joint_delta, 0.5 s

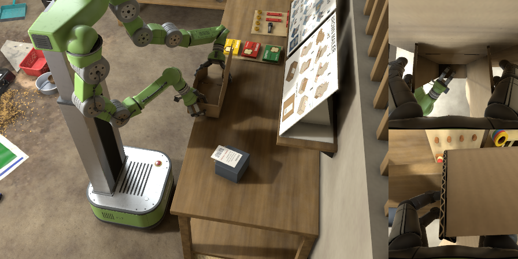R joints -51 -17 40 81 123 97 111, 450 76 830, 57 -1 -82, 2 100 0, 7, tips 18 -14 126, 18 10 125, -18 10 125, -18 -13 127. L joints 40 17 36 24 157 158 -104, 453 304 836, -2 -86 -51, 100 -2 0, 126, tips 18 91 136, 18 -90 136, -18 -90 136, -18 90 136. Torso joints 717. Base. Camera 740 -1252 2286, -16 63 -76, 98 21 -4

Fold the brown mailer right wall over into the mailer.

R500506482491509476520510t500496502i500505502m500499500r500504498 L500501499501501499501500t500500500m500501501r500500501 B500500500
